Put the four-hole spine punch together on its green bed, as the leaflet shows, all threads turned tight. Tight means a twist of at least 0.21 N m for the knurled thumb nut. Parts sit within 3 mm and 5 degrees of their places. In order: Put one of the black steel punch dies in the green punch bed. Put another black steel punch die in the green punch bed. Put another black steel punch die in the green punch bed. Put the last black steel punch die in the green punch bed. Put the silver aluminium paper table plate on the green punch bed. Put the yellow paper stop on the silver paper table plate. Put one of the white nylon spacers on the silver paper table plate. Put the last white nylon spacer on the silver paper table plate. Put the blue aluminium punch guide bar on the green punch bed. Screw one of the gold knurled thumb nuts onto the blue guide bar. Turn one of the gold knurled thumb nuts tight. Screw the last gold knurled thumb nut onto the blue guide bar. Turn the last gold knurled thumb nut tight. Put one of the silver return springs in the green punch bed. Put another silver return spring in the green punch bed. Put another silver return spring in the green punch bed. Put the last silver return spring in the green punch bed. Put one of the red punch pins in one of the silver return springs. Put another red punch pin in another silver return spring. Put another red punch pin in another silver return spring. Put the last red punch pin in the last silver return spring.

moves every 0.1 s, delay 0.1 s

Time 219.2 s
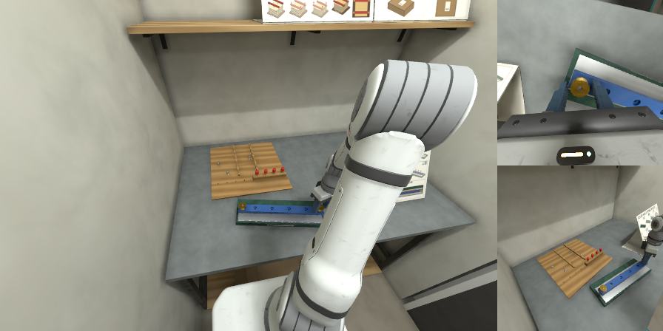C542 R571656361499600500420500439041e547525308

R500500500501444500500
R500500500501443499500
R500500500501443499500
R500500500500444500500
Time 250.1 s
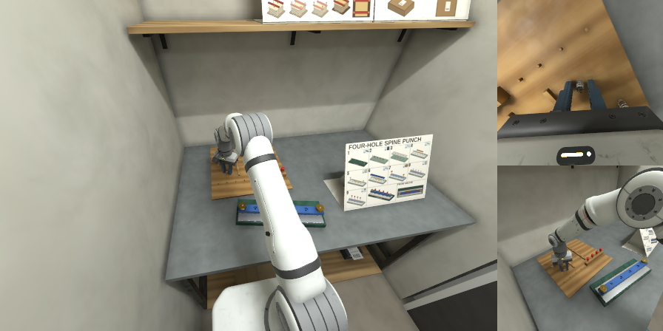C542 R470669425500600500405500531026e500562351

R500500500500500500485
hold
hold
hold
hold
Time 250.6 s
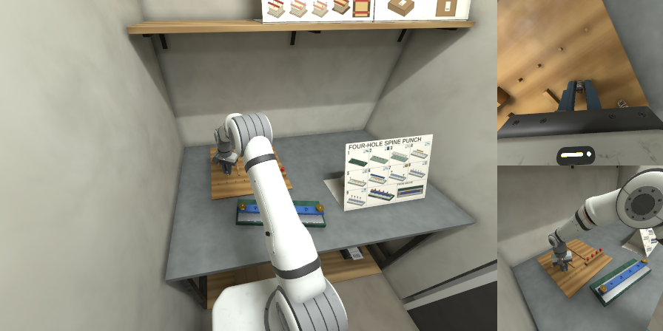C542 R470669425500600500405500531014e500562351

hold
R500499500500500500497
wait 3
R503489494
R507479487
R516476473
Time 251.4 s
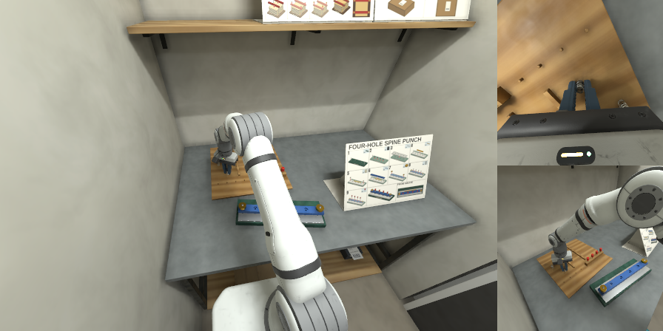C542 R471666423500600500405500531014e501558347

R524481460
R528484451
R529486448
R530488447
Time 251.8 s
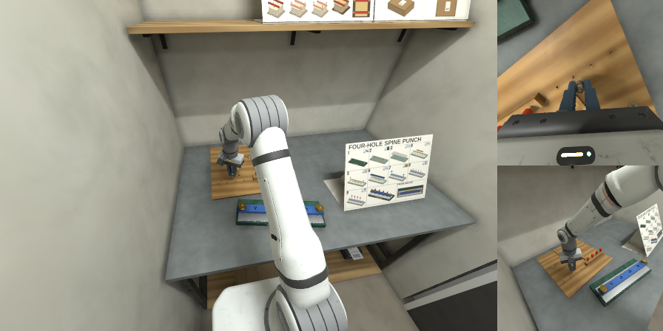C542 R481658406499600501405499531014e508541334

R531489447
R531488447
R530488448
R529489450
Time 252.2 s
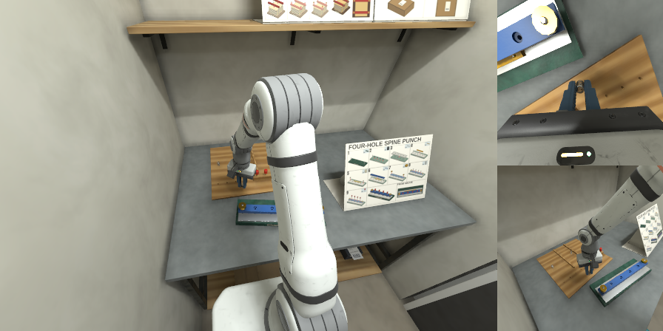C542 R495653383499600501405499531014e517529317

R527491453
R521497463
R515503475
R508505488
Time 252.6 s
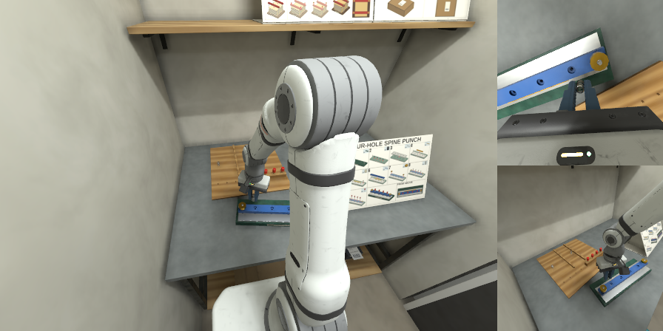C542 R505651365499600501405499531014e522523305

hold
hold
hold
R498505498500500500493
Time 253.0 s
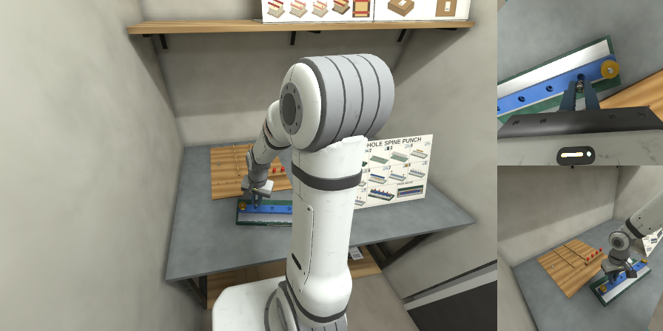C542 R506652363500600500405500531014e522523304

R497510496
R498512496
R499510499
R500505500
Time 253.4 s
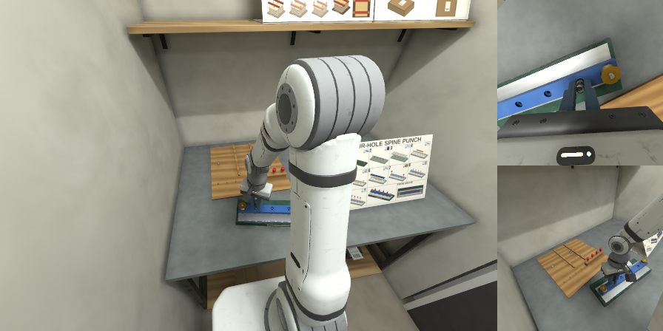C542 R506656362500600500405500531014e521524307

R500502500
hold
hold
R500499500501500500500
R500498500502500499500
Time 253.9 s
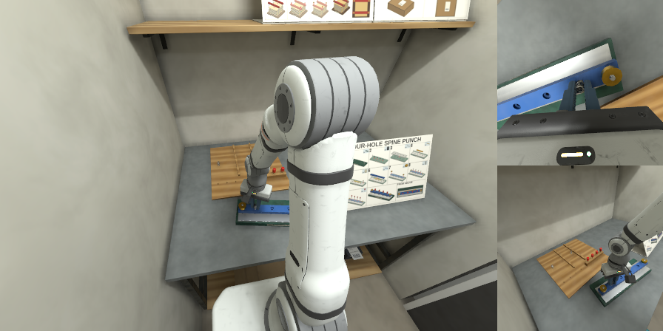C542 R506656362500600501405500531014e521524307

R500500500
R500503500
hold
R500502500
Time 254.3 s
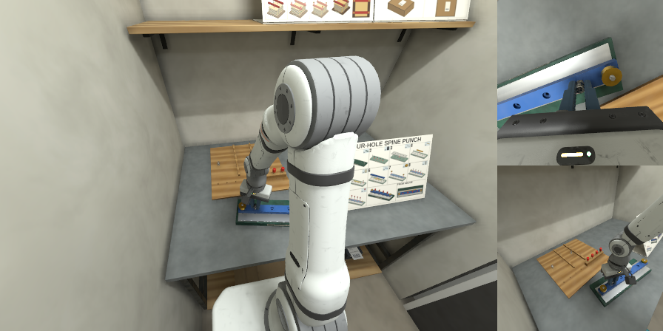C542 R505657362500600502405500531014e521524307

hold
hold
R500499501501500500500
R500498501502500500500
R500500500
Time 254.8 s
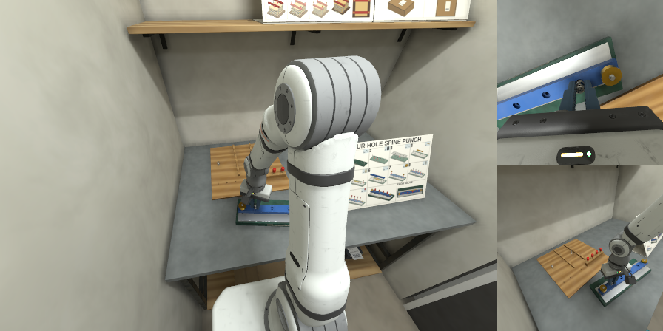C542 R506656363501600504405499531013e521524306

R500503500
hold
hold
hold
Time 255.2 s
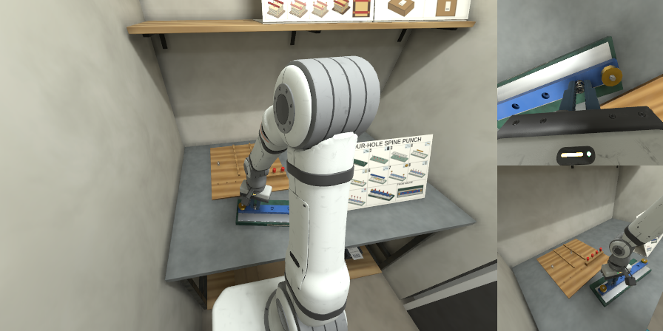C542 R505657363501600504405499531013e521524307

R500501500
R500502500500500499510
R500502500
R500501500500500500500
hold
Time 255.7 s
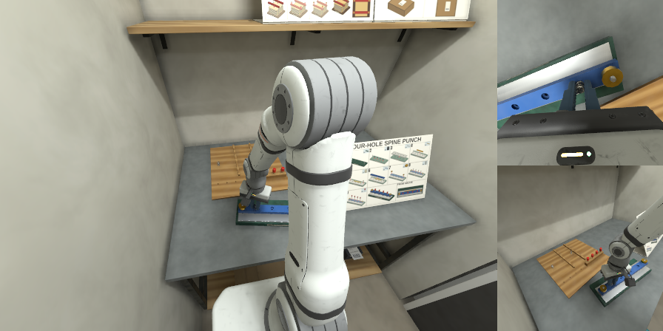C542 R505658363501600504405500531018e521524307

hold
hold
R500498500
R500487500
R499477502
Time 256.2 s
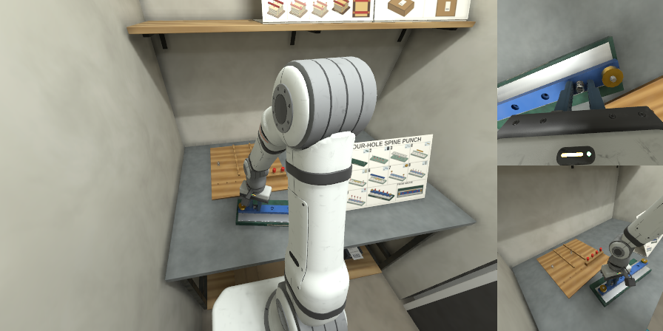C542 R506657362501600504405500531023e521523305

R493477512
R485485525500500500503
R476495540499500500500
R470502549
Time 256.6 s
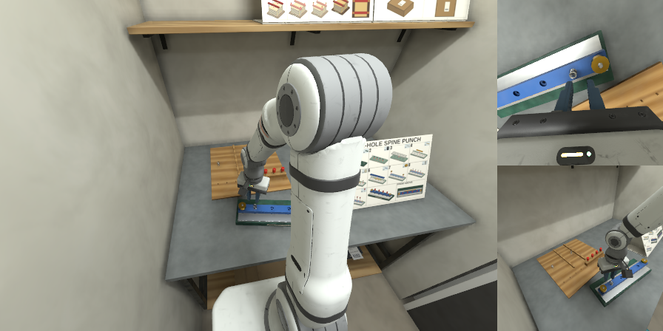C542 R501649370501600504405500531026e519525308

R467507553499500500500
R467508554
R467507554500500501500
R467507555500500501500
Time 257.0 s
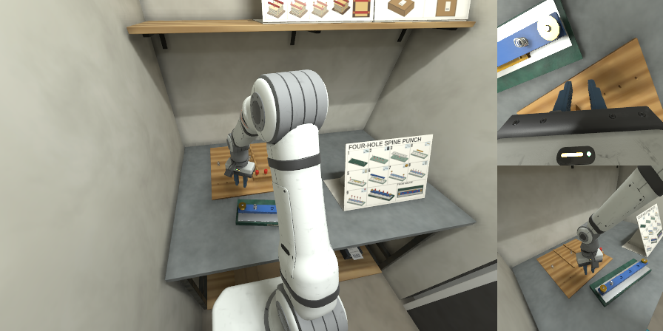C542 R487651393501600502405501531026e510535326

R467507555499500501500
R466508555
R467508555
R467507554
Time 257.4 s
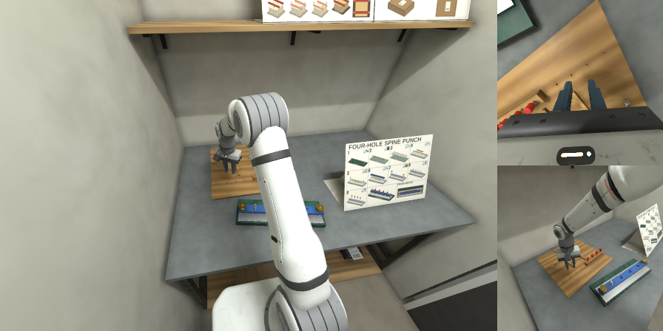C542 R472654416501600500405500531026e501553343

R469507551500500501500
R471508547
R477510538500500500500
R484512528
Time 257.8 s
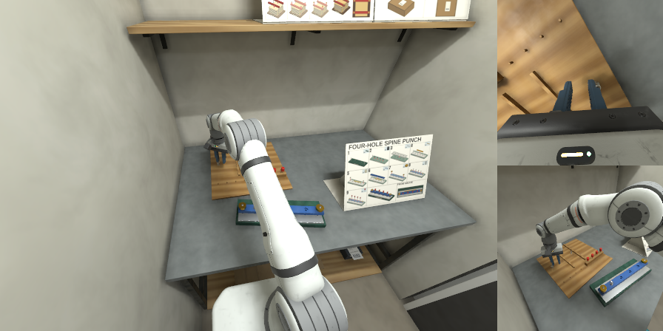C542 R459658437500600500405500532026e494577357

R491509516
R497504506
hold
R500500500
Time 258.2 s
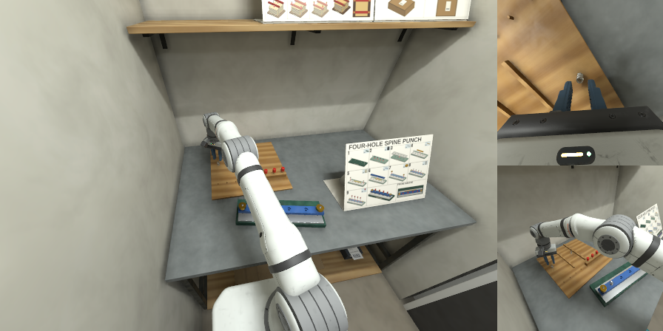C542 R455661443501600500405501532026e492585360

hold
hold
R500506499
R500513499
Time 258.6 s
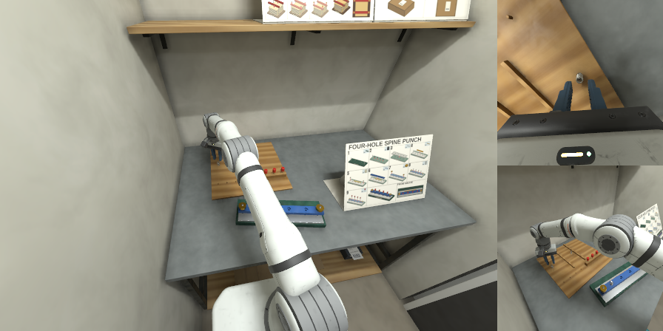C542 R455661443500600500405500532026e492585360

R500515499
R500512499
R500510499
R500509500
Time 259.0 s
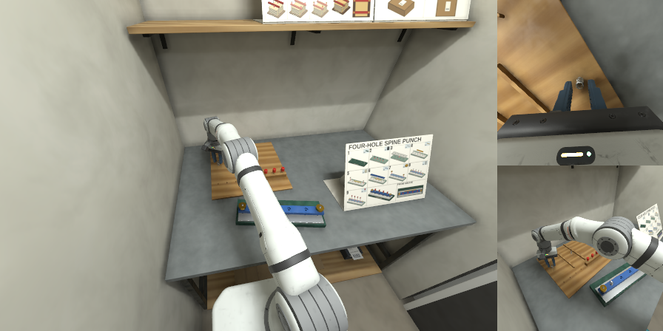C542 R455667443500600500405500532026e492587360

R500505500
hold
hold
R500500500500500501484
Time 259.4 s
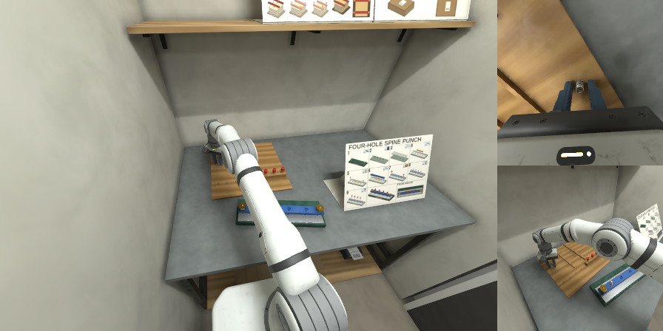C542 R455669443500600500405500532026e492588360

hold
R501499500500500500500
hold
hold
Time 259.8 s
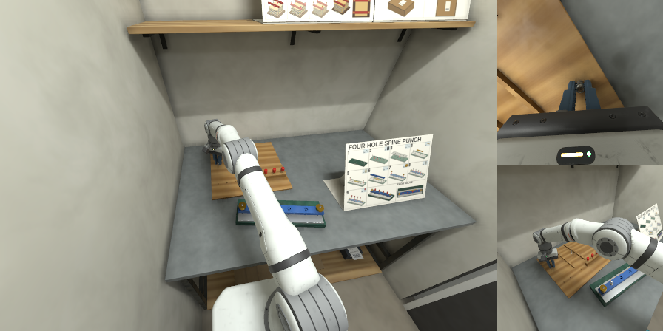C542 R455669443500600500405500532014e492588360

hold
R503490496
R508481490
R518479478
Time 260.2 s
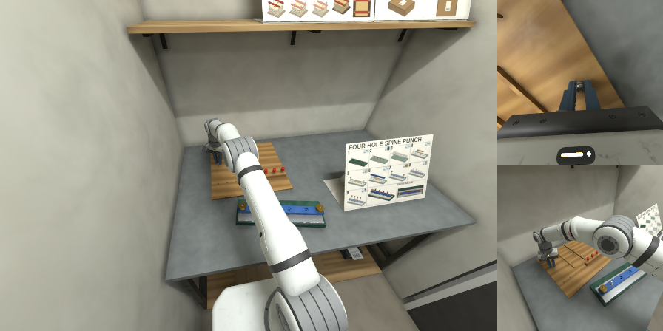C542 R457665441500600500405500532014e493582359

R528484467
R534487459
R536490456
R537492455
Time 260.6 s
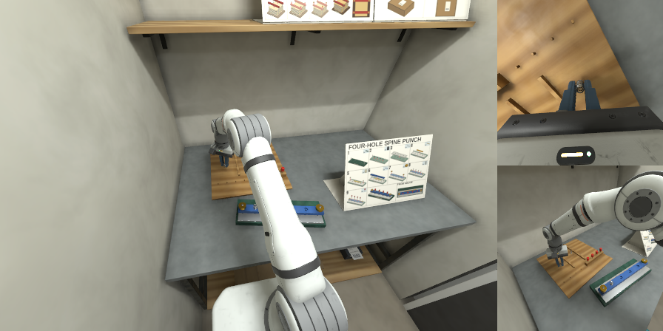C542 R471660425499600501405499532014e501558348

R538492455
R538492454
R538492455
R537492455
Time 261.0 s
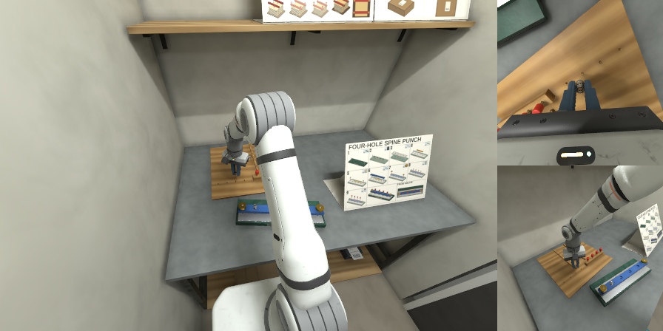C542 R487656406499600501405499532014e511541335

R537492456
R537492456
R538492456
R537492455
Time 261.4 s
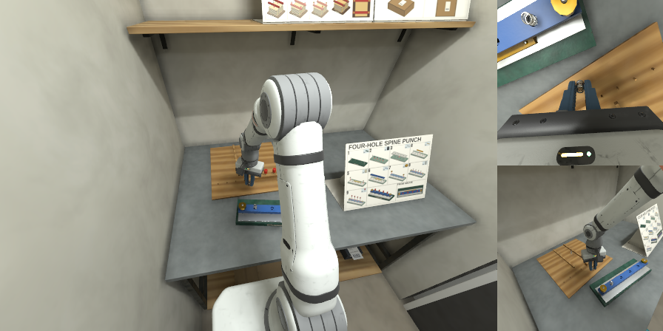C542 R504653386499600500405499532014e520530321

R537492456
R535493458
R532496462
R525501470
